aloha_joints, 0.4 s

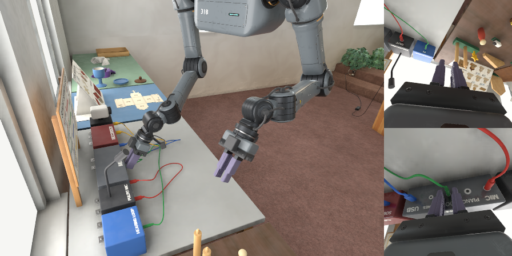R joints -10 -8 -20 79 38 -38 5, 423 -152 61, 49 -20 -85, 37 93 0, 22. L joints -30 10 10 125 -30 -56 27, 372 285 237, 57 -5 -82, 9 100 0, 19. Torso joints 652. Base. Camera 825 613 699, -62 -62 -49, -72 70 2
[-0.527, 0.183, 0.175, 2.180, -0.532, -0.981, 0.477, 0.20, -0.172, -0.134, -0.343, 1.377, 0.665, -0.659, 0.090, 0.24, 0.652, 0.000, 0.000, 0.000]

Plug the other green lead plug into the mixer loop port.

[-0.527, 0.182, 0.175, 2.179, -0.532, -0.981, 0.477, 0.62, -0.255, -0.128, -0.407, 1.549, 0.783, -0.716, -0.007, 0.64, 0.652, 0.000, 0.000, 0.000]
